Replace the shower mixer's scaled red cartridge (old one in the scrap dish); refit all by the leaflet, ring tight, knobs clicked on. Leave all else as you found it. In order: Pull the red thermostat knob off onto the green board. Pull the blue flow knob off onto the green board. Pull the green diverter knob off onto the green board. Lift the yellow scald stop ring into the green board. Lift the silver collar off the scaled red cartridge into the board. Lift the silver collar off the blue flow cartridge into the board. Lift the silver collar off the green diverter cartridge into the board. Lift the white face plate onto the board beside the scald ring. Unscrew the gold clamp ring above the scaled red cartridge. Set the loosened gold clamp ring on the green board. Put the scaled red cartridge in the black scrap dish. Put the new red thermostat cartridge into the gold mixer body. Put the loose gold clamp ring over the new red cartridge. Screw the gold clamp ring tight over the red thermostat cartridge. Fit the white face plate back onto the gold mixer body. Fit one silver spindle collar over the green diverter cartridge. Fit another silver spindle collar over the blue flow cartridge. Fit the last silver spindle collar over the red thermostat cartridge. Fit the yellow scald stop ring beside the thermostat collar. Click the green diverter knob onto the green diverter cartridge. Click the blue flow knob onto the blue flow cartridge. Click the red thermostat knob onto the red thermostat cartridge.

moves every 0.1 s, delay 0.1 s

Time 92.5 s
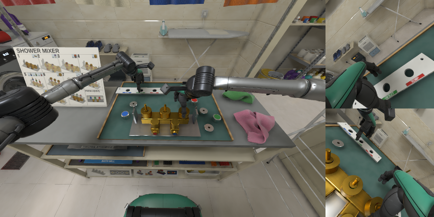C547 R522590335500600499485501599090t517489623i524594625m506594625r490540566l479539560e604532278 L469597384500600500498500400072t515497625i524410625m506410626r490460566l479461560e419548289 E501539

R502500520t499512502
R509500519t495512501
R516500514t493510501
R521501509t491507501
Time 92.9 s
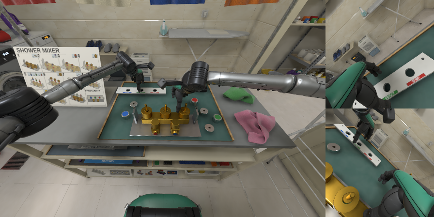C547 R521590342500600499486501599081t527498624i524594625m506594625r490540566l479539560e602532280 L469597384500600500498500400072t515497625i524410625m506410626r490460566l479461560e419548288 E501539

R523502501t489501500
R521502493t486495500
R515502491t485491499
R507502493t488486499
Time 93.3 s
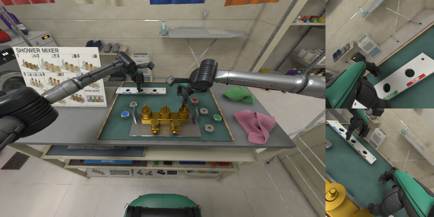C547 R527589343500600500486500599067t522512625i524594625m506594625r490540566l479539560e606532276 L469597384500600500498500400072t515497625i524410625m506410626r490460566l479461560e419548288 E501539

Rt494486498
Rt499488498
Rt503492499
R501500498t505494500
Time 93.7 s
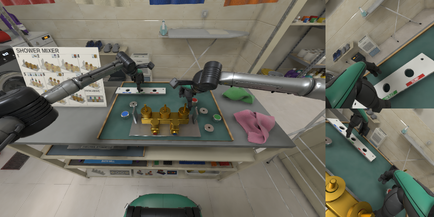C547 R530590342500600500485500599079t506500623i524594625m506594625r490540566l479539560e607532275 L469597384500600500498500400072t515497625i524410625m506410626r490460566l479461560e419548288 E501539

R502500493t507496500
R505500490t508497500
R511500492t509497500
R513499493t509498500
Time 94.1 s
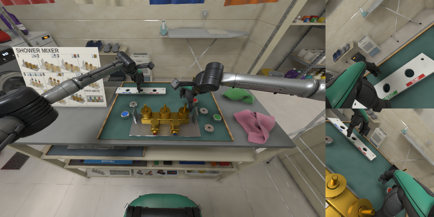C547 R531590340500600500485500599082t509497623i524594625m506594625r490540566l479539560e609532274 L469597384500600500498500400072t515497625i524410625m506410626r490460566l479461560e419548288 E501539

R506499485t507500500e510496490
R494500475t500507501i500496500m500496500
R483502469t498509501i500495500m500495500
R479504471500494500500t497508501i500495500m500495500
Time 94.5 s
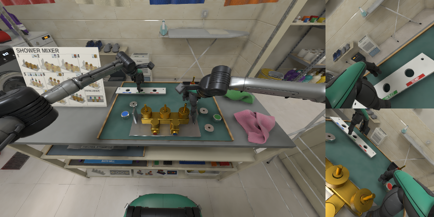C547 R533590334500600500485500599082t518497624i524593625m506594625r490540566l479539560e612531270 L469597384500600500498500400072t515497625i524410625m506410626r490460566l479461560e419548288 E501539

R485503483499478500500t499506500i500495500m500495500
R495502494499462500500t499505500i500495500m500495500
R501500500499454500500i500495500m500495500
R502499501500457501500t500504500i500495500m500495500
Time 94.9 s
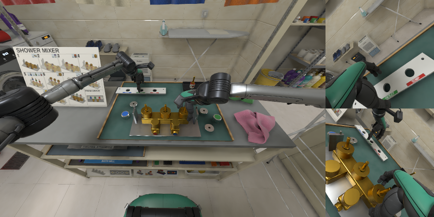C547 R527591326501600499460501591066t515506624i524587625m506587625r490540566l479539560e614532269 L469597384500600500498500400072t515497625i524410625m506410626r490460566l479461560e419548288 E501539

R500498501501474502500t500504500i500495500m500495500
R500498501501490501500t500504500i500495500m500495500
Rt500504500i500495500m500495500
R500500501t500504500i500495500m500495500
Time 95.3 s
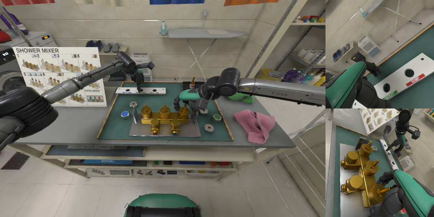C547 R527591326500600500427500569055t515510624i524580625m506581625r490540566l479539560e616532266 L469597384500600500498500400072t515497625i524410625m506410626r490460566l479461560e419548288 E501539

Rt500504500i500495500m500495500
R500500500t500504500i499500500m500501500
Rt500504500i500501500m500501500 L500500500
Rt500504500 L500506500
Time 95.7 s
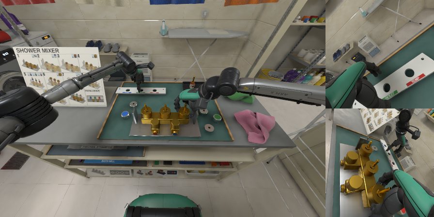C547 R527591327500600500427500569047t515515624i524577625m506577626r490540566l479539560e616532266 L469597384500600500498500400072t515497625i524410625m506410626r490460566l479461560e419548288 E501539

Rt500504500 L500514499t500499500i500502500m500502500
Rt500504500 L500519499500499500500t500496500i500505500m500505500
R500500500500501500500t500500499 L500519499
R500500500500512500500t501510498i499494499m500494498r500500499l500500499 L500513499t500496500i500505500m500505500
